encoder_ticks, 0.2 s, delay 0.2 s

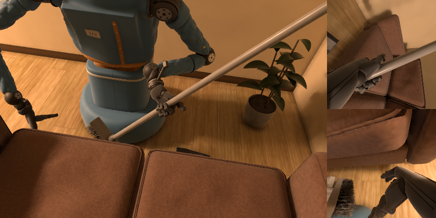R joints 51 58 -84 86 104 -20 32, 425 -250 293, -40 73 -55, 74 -9 -66, 96, tips 17 -13 122, 29 106 123, 6 107 125, -18 107 121. L joints 6 40 -32 140 126 79 28, 522 307 624, 98 -3 19, -15 -75 65, 0, tips 67 -95 79, 24 -40 78, 6 -37 68, -13 -37 59. Torso joints 38. Camera 1129 352 1296, -68 -5 -73, -14 99 6
2632,2704,1087,3025,3231,1815,2407,96,17,-13,122,29,106,123,6,107,125,-18,107,121,2112,2503,1682,3644,3479,2943,2364,0,67,-95,79,24,-40,78,6,-37,68,-13,-37,59,38

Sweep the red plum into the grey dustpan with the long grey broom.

2633,2704,1086,3025,3231,1815,2408,96,17,-13,122,29,106,124,6,107,125,-18,107,121,2212,2300,1499,3580,3245,3051,2131,0,67,-95,80,24,-40,74,6,-40,67,-13,-39,55,38
